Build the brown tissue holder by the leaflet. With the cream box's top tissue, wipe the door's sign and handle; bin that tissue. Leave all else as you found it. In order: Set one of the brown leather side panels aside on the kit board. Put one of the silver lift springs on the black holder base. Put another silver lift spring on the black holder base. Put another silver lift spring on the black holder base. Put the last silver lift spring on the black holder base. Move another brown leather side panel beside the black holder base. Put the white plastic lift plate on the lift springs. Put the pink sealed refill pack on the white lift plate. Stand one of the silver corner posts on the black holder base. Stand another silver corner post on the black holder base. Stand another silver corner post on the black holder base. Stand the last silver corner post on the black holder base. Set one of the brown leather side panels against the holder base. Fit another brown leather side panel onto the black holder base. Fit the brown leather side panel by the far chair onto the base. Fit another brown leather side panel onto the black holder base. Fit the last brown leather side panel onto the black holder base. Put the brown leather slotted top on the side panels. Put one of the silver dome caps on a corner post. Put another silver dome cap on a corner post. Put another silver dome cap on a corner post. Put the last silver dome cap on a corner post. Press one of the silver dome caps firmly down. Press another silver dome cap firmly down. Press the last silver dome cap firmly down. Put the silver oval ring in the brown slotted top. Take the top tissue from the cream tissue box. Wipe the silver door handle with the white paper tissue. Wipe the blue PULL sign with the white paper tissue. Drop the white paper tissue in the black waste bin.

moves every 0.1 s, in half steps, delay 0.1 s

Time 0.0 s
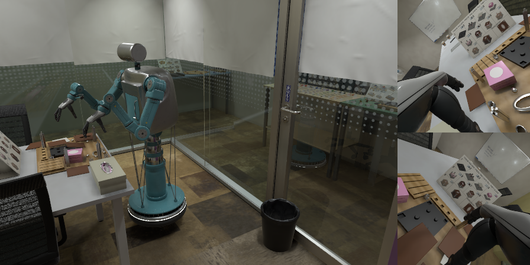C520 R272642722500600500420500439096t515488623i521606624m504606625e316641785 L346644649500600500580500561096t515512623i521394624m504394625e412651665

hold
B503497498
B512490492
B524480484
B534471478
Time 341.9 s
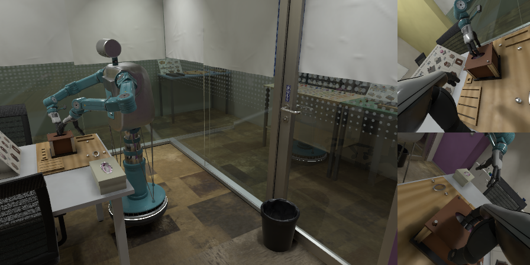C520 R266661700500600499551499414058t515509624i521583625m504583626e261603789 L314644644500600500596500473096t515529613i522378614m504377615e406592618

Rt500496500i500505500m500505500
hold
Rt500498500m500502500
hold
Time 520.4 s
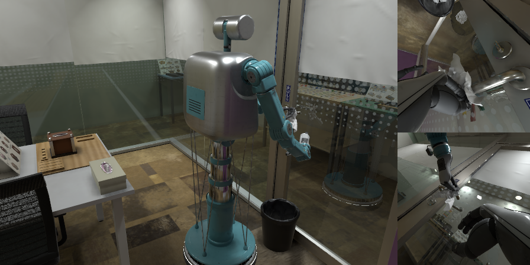C520 R664667657537550578522413545030t515524624i524569626m507570625e602618574 L654626699589466531457415529000t513457624i521448626m504448626e552585727

hold
L500502500502500492500
L498502498505500484500
L498502496507500480500
L500500498507500480500e501518484
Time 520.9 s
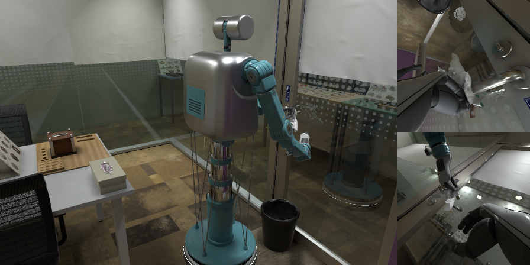C520 R664667657537550578522413545030t515524624i524569626m507570625e602618574 L653626699586459531451417527000t513457624i521448626m504448626e552588725

L502502500505500486500
L506504502504500492500
hold
Li499505498
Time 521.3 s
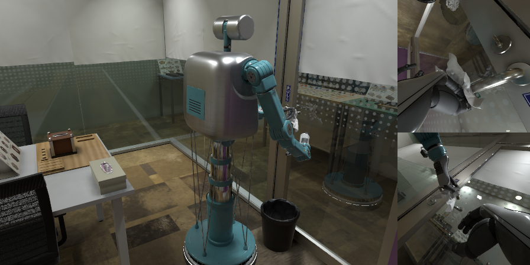C520 R664667657537550578522413545030t515524624i524569626m507570625e602618574 L654626699582450529443421525000t513457624i521448626m504448626e552590722

Lt502491497i499506498m501505498
Lt503490497i499507498
Lt503489496i499508497m500506497
Lt503488496
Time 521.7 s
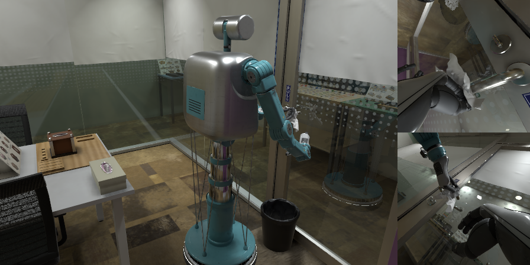C520 R664667657537550578522413545030t515524624i524569626m507570625e602618574 L654626699582450529443421525000t513458625i521449626m504449626e552590722

Lt503489496i499507497m500505497
Lt503488496i499508497
Lt503486495m501506497
Li499509496
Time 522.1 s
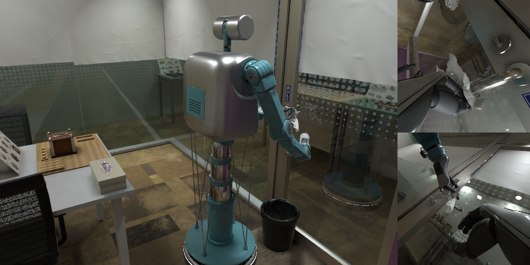C520 R664667657537550578522413545030t515524624i524569626m507570625e602618574 L654626699582450529443421525000t513457624i521449626m504449626e552590722

hold
hold
hold
hold
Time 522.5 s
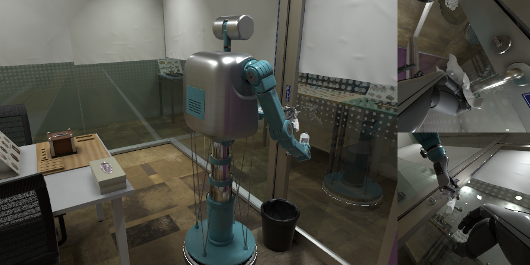C520 R664667657537550578522413545030t515524624i524569626m507570625e602618574 L654626699582450529443421525000t513457624i520449625m504449626e552590722

hold
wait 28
L491502521
L480502541
L473502554
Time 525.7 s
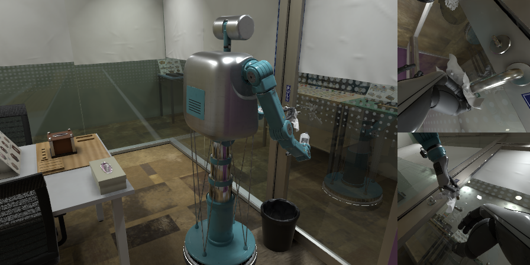C520 R664667657537550578522413545030t515524624i524569626m507570625e602618574 L653626700582450529443421525000t513457624i520449625m504449626e552590723

L473500556
L473500556
L473500556
L475502553e473484527
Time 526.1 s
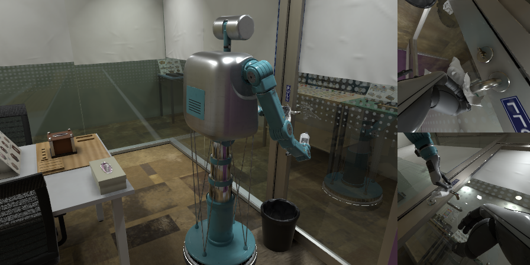C520 R664667657537550578522413545030t515524624i524569626m507570625e602618574 L646626712582450529444421525000t513457624i520449625m504449626e543587732

L478502545
L497502512
L519502475
L531500452
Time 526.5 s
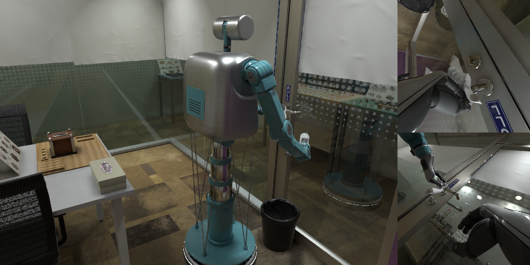C520 R664667657537550578522413545030t515524624i524569626m507570625e602618574 L643626717582450529443421525000t513457624i520449625m504449626e542586733

L535502446
L533502446
L533502446e536510466
L533500448e536506464
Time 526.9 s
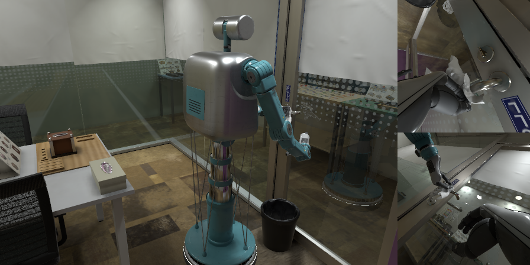C520 R664667657537550578522413545030t515524624i524569626m507570625e602619574 L650626706582450529443421525000t513458624i520449625m504449626e549589726

L528500456t504485495e530506468
L508502492
L486504529
L475502553
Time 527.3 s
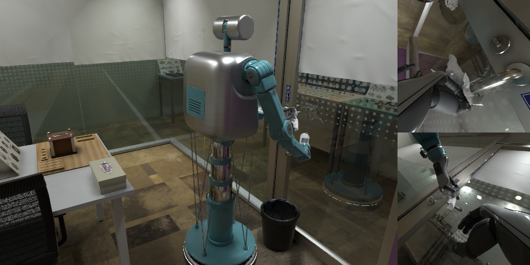C520 R664667657537550578522413545030t515524624i524569626m507570625e602618574 L653626701582450529443421525000t513458625i520449625m504449626e550590725

L473500558
L473502558
L471502558
L471502558
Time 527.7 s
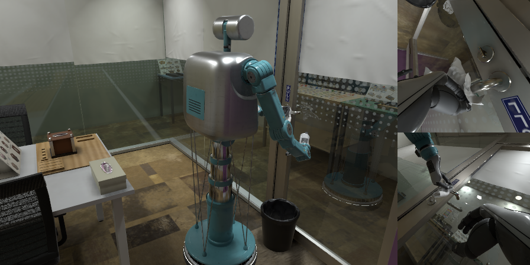C520 R664667657537550578522413545030t515524624i524569626m507570625e602618574 L647626712582450529444421525000t513458625i520449625m504449626e543587731

L477500547e477484523
L497500512
L519500475
L531502452
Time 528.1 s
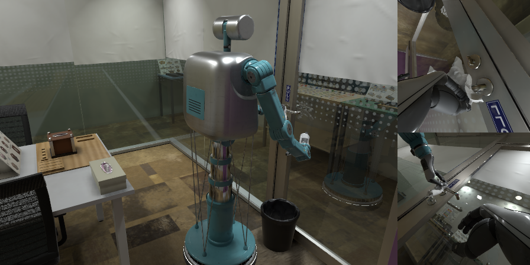C520 R664667657537550578522413545030t515524624i524569626m507570625e602618574 L644626717582450529443421525000t513457625i520449625m504449626e542586733

L533502446
L533502446
L533502446
L533502448
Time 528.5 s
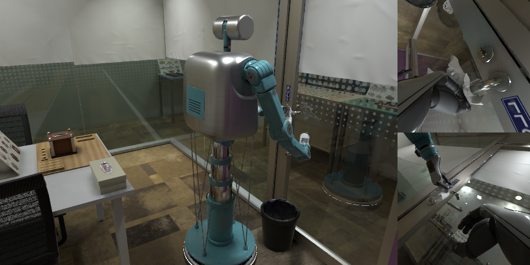C520 R664667657537550578522413545030t515524624i524569626m507570625e602618574 L650626706582450529443421524000t513458625i520449625m504449626e548590726

L528502454e532506470
L508502492
L488502529
L475500553
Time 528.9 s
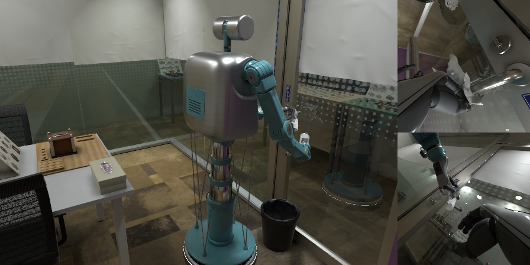C520 R664667657537550578522413545030t515524624i524569626m507570625e601619574 L653626700582450529443421525000t513458625i520449625m504449626e552590723

L471500560
L471502558
L473502556
L473500556e471482528
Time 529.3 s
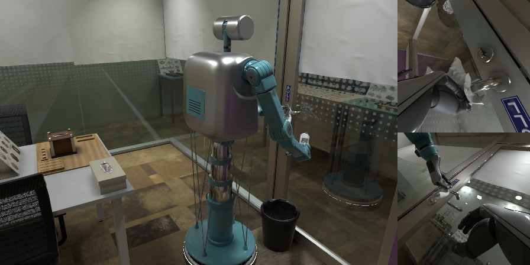C520 R664667657537550578522413545030t515524624i524569626m507570625e601619574 L647626710582450529444421525000t513457625i520449625m504449626e545588730

L477500549
L497502514
L517504473
L529502450
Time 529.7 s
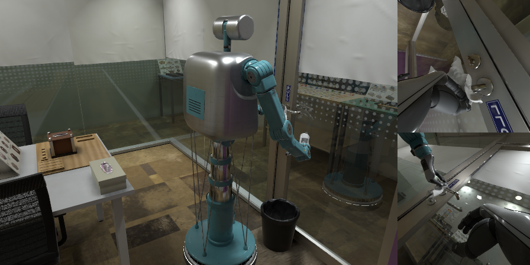C520 R663666657537550578522413545030t515524624i524569626m507570625e602618574 L643626717582450529443421525000t513458625i520449625m504449626e542586733

L533502446
L533500446
L533500446
L533502448e536508466
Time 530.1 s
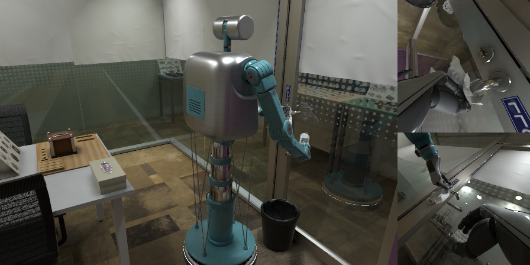C520 R664667657537550578522413545030t515524624i524569626m507570625e602618574 L649626708582450529443421524000t513457625i520449625m504449626e547589728

L529502452e534506466
L520502471
hold
hold
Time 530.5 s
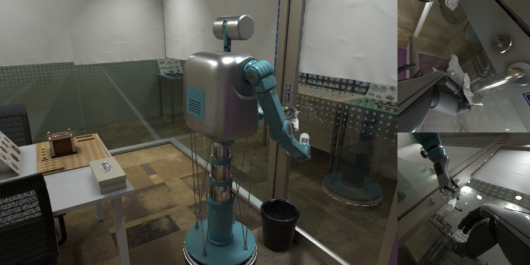C520 R664667657537550578522413545030t515524624i524569626m507570625e602618574 L654626698582450529443421524000t513458625i520450625m504449626e553590722

hold
hold
hold
hold
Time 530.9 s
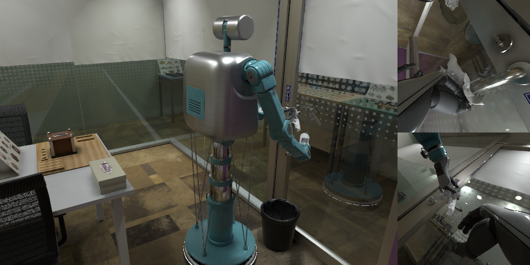C520 R664667657537550578522413545030t515524624i524569626m507570625e602618574 L654626698582450529443421524000t513458625i520449625m504449626e553590722

hold
hold
hold
hold
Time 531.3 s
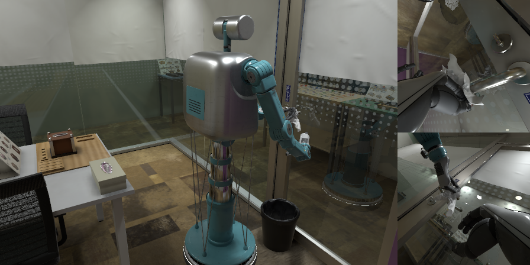C520 R664667657537550578522413545030t515524624i524569626m507570625e602618574 L654626698582450529443421524000t513458625i520449625m504449626e553590722

hold
hold
hold
hold
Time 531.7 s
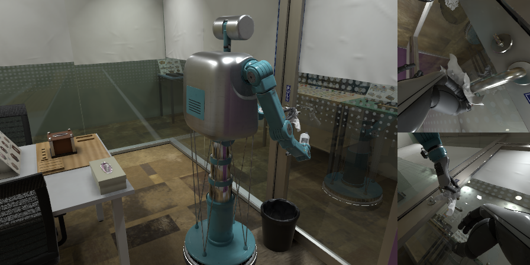C520 R664667657537550578522413545030t515524624i524569626m507570625e602618574 L654626698582450529443421524000t513458625i520449625m504449626e553590722

hold
hold
hold
hold
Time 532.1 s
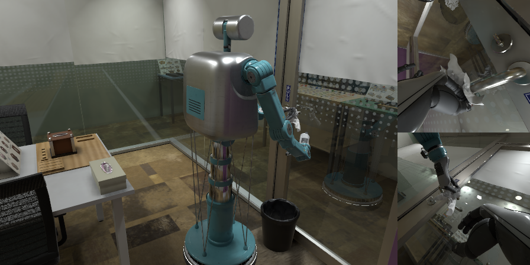C520 R664667657537550578522413545030t515524624i524569626m507570625e602618574 L654626698582450529443421524000t513458625i520449625m504449626e553590722

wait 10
L500502504
L491502521
L480502543
L473502556
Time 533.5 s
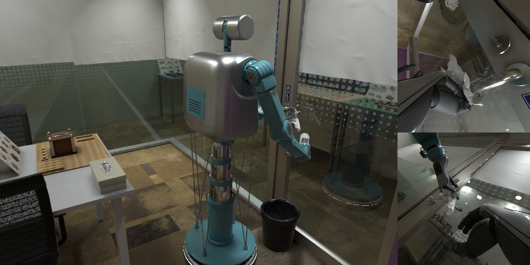C520 R664667656537550578522413545030t515524624i524569626m507570625e602618574 L653626701582450529443421525000t513458625i520449625m504449626e552590723

L473502560
L473502558
L473502560e470484532
L473502558e472482530
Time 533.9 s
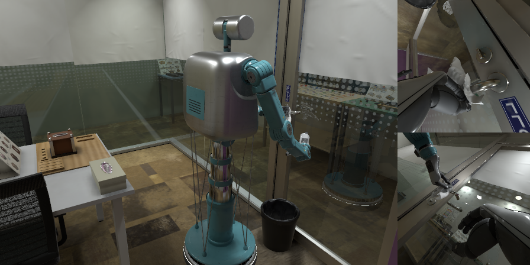C520 R664667657537550578522413545030t515524624i524569626m507570625e602618574 L647626712582450529444421525000t513458625i520449625m504449626e545588730

L479502551
L497504516
L519504477
L532502454
